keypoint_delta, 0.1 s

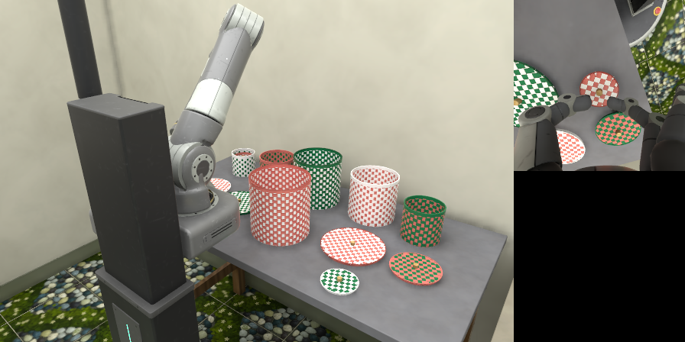R -242 669 1218, 0 100 0, -94 0 -35, 24, tips 0 -25 158, 30 125 157, 0 22 160, -30 125 157. Base. Camera 718, -1 41 91, 100 3 0

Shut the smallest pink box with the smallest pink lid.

R499513501504500501495500498t500500500i500500501m500500500r500500500 B500500500
